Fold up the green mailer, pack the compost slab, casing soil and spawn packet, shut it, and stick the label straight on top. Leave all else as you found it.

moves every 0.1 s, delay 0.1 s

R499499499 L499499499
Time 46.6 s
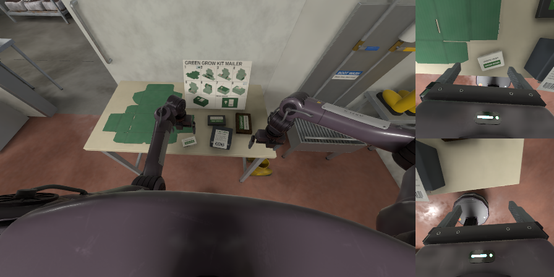C560 R570656326500600500600500491110e617563275 L469665356500600500600500491110e454618269 E505560

R499496499 L499496499
R499489499e498491502 L499490499e500490503
R499481499e499483502 L499482499e500481503
R499477499e499479502 L499476499e500477503
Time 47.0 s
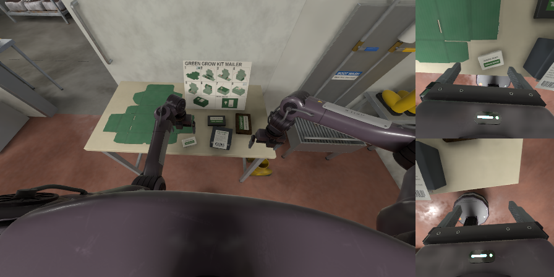C560 R570655326500600500600500491110e617564275 L469664356500600500600500491110e454619269 E505560

R499477498e499480502 L499477498e500478503
R500481499e498481502 L499482498e499479503
R500489499e498487502 L499490499e498484503
R499497499
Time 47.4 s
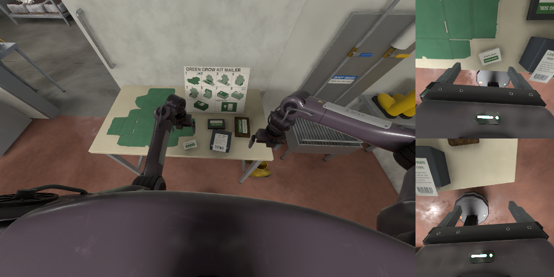C560 R571655326500600500600500491110e618563275 L469664356500600500600500491110e454619269 E505560

hold
hold
hold
hold
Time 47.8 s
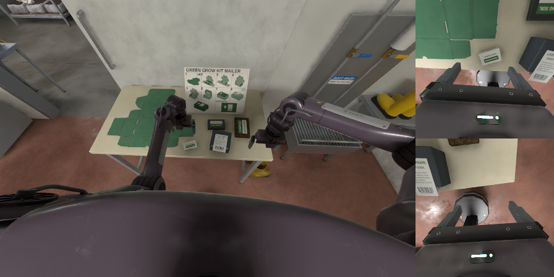C560 R570656326500600500600500491110e617563275 L469665356500600500600500491110e454618269 E505560

B501502500
B503508501
B506515501
B508523501
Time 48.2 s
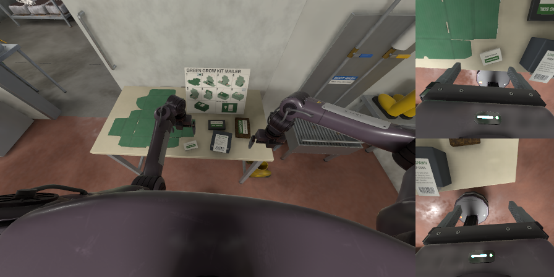C560 R570656326500600500600500491110e617563275 L468665357499600500600501491110e453618269 E505560

B511531502
B514537503
B516543503
B518549503
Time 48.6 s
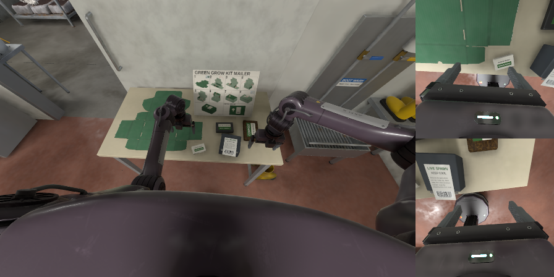C560 R570656326500600500600500491110e619563275 L468665357500600500600500491110e456618268 E505560

B520554504
B521557504
B522560504
B523563505
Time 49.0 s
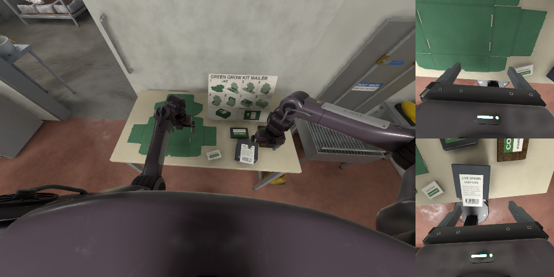C560 R570656326500600500600500491110e620563274 L468665356500600500600500491110e457618268 E505560

B524565505
B524566505
B524566504
B524565504
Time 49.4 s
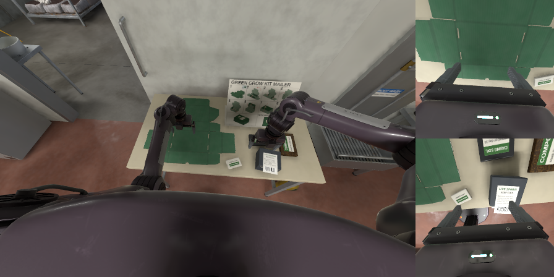C560 R570656326500600500600500491110e621563273 L469665356500600500600500491110e458618267 E505560

B523563504
B522559505
B520556504
B519552504
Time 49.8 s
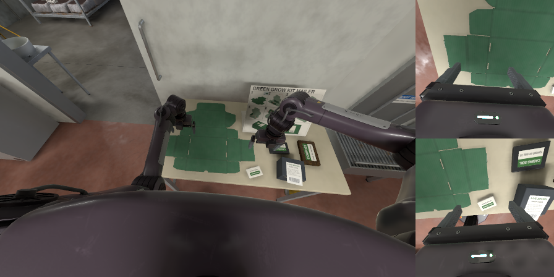C560 R571656326500600500600500491110e621563273 L469665356500600500600500491110e458618267 E505560

B517546503
B515540503
B513534502
B510528502
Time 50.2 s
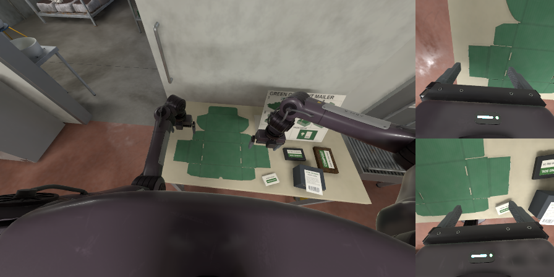C560 R571656326500600500600500491110e620563273 L469665356500600500600500491110e457618267 E505560

B507521502
B505513501
hold
hold
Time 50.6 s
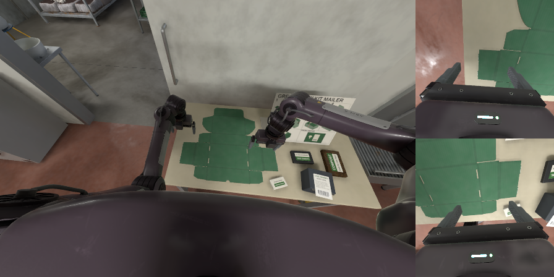C560 R571656326500600500600500491110e619563274 L469665356500600500600500491110e456618268 E505560

hold
hold
hold
hold
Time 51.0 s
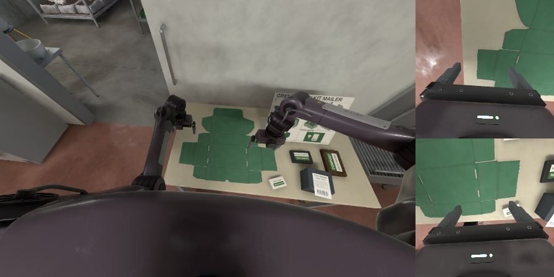C560 R570656326500600500600500491110e617563275 L469665356500600500600500491110e453618269 E505560

hold
hold
hold
hold
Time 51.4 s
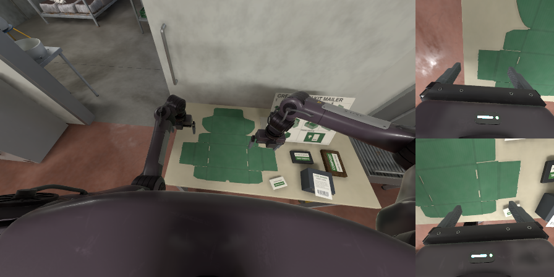C560 R570656326500600500600500491110e618563275 L469665356500600500600500491110e454618269 E505560

E500499
E495485
E487462
E481443
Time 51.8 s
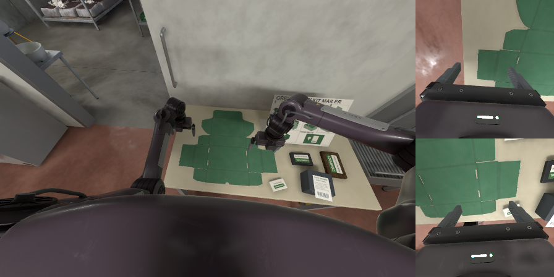C558 R569657326500600500600500492110e617563276 L468666355500600500600500492110e454618268 E504558

E481443
L499499499 E487462
hold
hold
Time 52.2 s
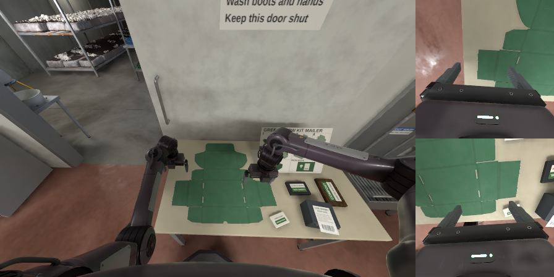C546 R562661328500600500600500499110e613568281 L458670350500600500600500499110e451623261 E500545

hold
hold
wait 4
Le502496509
Le503494513
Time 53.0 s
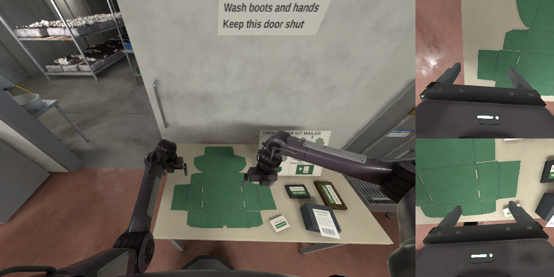C545 R562661328500600500600500500110e613568282 L458670349500600500600500500110e451623261 E500545

Le502494513
Le501494512
Le501494513
Le500493514
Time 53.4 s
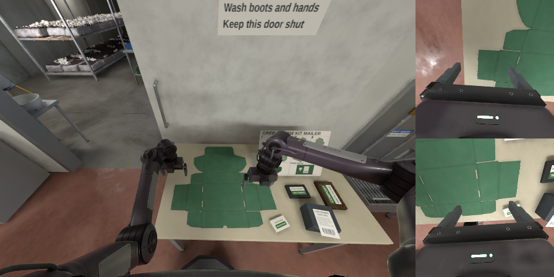C545 R562661328500600500600500500110e613568281 L458670349500600500600500500110e452621265 E500545

Le500492514
Le499492514
hold
hold
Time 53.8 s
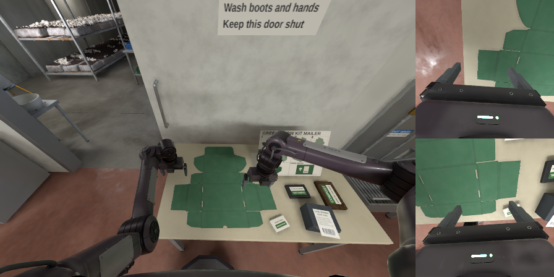C545 R562661328500600500600500500110e613568281 L458670349500600500600500500110e453618269 E500545

hold
R504509507505500500460 L504508502506500500460
R509519515509500500460 L509518505512500500460e455509487
R512527521512500500460 L513527505516500500460e444509478
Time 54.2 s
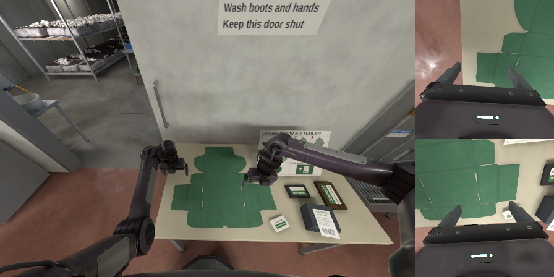C545 R563664330500600504600500500110e613568281 L459673350499600506600501500110e450619269 E500545

R513530525515500500500 L517531507519500499500e445505475
R515533527517500500500 L519535507522500499460e450498481
R517536530518500500460 L520536508523500499460
R518538531518500500460 L518533507521501499460
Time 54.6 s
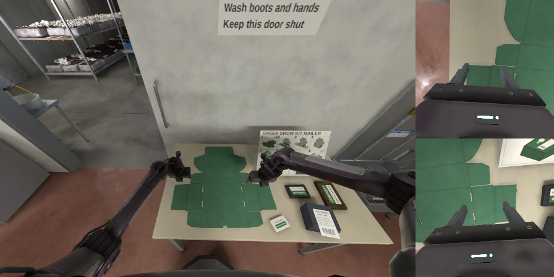C545 R569678342500597526600500500076e615573277 L467687354499594533600501501064e428621260 E500545

R518537531519500500460 L513526507518501500460
R516532527517500500460 L507515505512500500460
R512525521514499500460e490516502 L502505501506500500472
R507514513509499500500
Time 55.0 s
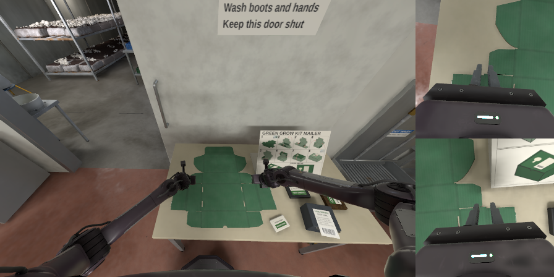C545 R577694354500588548600500500018e613581275 L472696357500585552600500501007e420619260 E500545

R502504505
hold
hold
hold
hold
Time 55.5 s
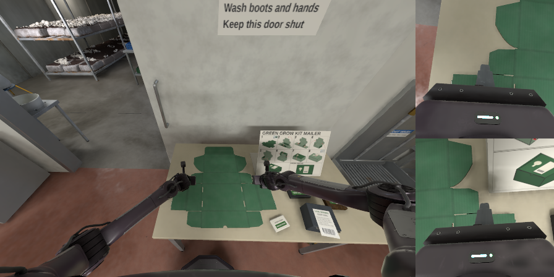C545 R578696357500585553600500500000e612584276 L472696357500585553600500500000e420619260 E500545

R498499498 L499499499
hold
L498499498
hold
hold
